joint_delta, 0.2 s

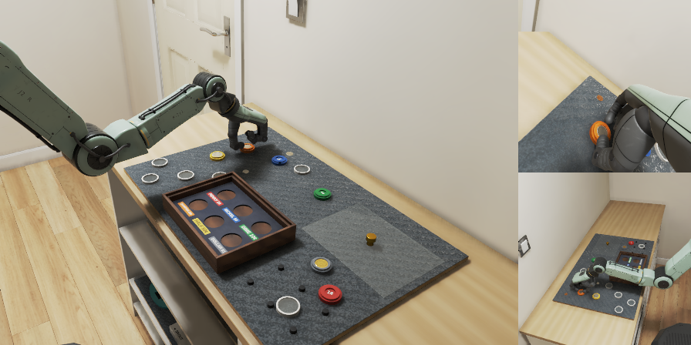R joints 0 26 81 -6 -68 8, 762 5 24, 4 -1 -100, 99 -14 4, 13, tips 22 34 129, 23 79 130, 8 52 89, -13 48 79. Torso joints 620. Base. Camera -34 -903 674, 58 62 -52, 74 -67 1

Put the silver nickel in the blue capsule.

R504509497496493506499t500499500i500499501m500500500r500500500 B500500500
